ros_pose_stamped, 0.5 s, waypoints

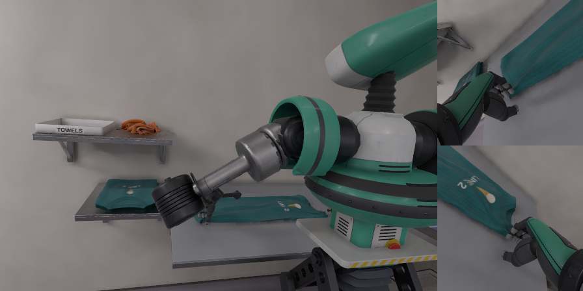R 425 -311 859, 14 1 -99, 99 -1 14, 27, tips 15 25 124, 21 68 125, 4 68 125, -13 69 122, -27 70 109. L 435 313 858, 16 1 -99, -99 0 -16, 28, tips 15 -25 124, 21 -68 125, 4 -68 126, -13 -68 122, -28 -71 109. Base. Camera -477 514 1354, 95 -24 -19, -22 -97 9
right_pose: {position: {x: 0.4250, y: -0.3112, z: 0.8588}, orientation: {x: 0.708, y: 0.703, z: 0.051, w: 0.047}}
right_gripper: {position: 0.0273}
right_thumb: {thumb_x: 0.0149, thumb_y: 0.0254, thumb_z: 0.1243}
right_index: {index_x: 0.0209, index_y: 0.0679, index_z: 0.1253}
right_middle: {middle_x: 0.0039, middle_y: 0.0677, middle_z: 0.1254}
right_ring: {ring_x: -0.0127, ring_y: 0.0688, ring_z: 0.1217}
right_little: {little_x: -0.0274, little_y: 0.0702, little_z: 0.1094}
left_pose: {position: {x: 0.4354, y: 0.3133, z: 0.8585}, orientation: {x: -0.704, y: 0.706, z: -0.053, w: 0.058}}
left_gripper: {position: 0.0277}
left_thumb: {thumb_x: 0.0147, thumb_y: -0.0253, thumb_z: 0.1244}
left_index: {index_x: 0.0209, index_y: -0.0678, index_z: 0.1254}
left_middle: {middle_x: 0.0042, middle_y: -0.0682, middle_z: 0.1256}
left_ring: {ring_x: -0.0125, ring_y: -0.0684, ring_z: 0.1218}
left_little: {little_x: -0.0277, little_y: -0.0707, little_z: 0.1092}
base: {forward: 0.0000, left: 0.0000, turn_left: 0.000}

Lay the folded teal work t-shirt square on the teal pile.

right_pose: {position: {x: 0.4134, y: -0.3118, z: 0.9139}, orientation: {x: 0.710, y: 0.704, z: 0.019, w: 0.017}}
right_gripper: {position: 0.0359}
right_thumb: {thumb_x: 0.0148, thumb_y: 0.0213, thumb_z: 0.1243}
right_index: {index_x: 0.0210, index_y: 0.0720, index_z: 0.1254}
right_middle: {middle_x: 0.0038, middle_y: 0.0726, middle_z: 0.1255}
right_ring: {ring_x: -0.0127, ring_y: 0.0733, ring_z: 0.1217}
right_little: {little_x: -0.0274, little_y: 0.0746, little_z: 0.1094}
left_pose: {position: {x: 0.4245, y: 0.3132, z: 0.9142}, orientation: {x: -0.706, y: 0.707, z: -0.025, w: 0.025}}
left_gripper: {position: 0.0358}
left_thumb: {thumb_x: 0.0147, thumb_y: -0.0214, thumb_z: 0.1244}
left_index: {index_x: 0.0210, index_y: -0.0721, index_z: 0.1254}
left_middle: {middle_x: 0.0042, middle_y: -0.0724, middle_z: 0.1256}
left_ring: {ring_x: -0.0125, ring_y: -0.0728, ring_z: 0.1218}
left_little: {little_x: -0.0277, little_y: -0.0747, little_z: 0.1092}
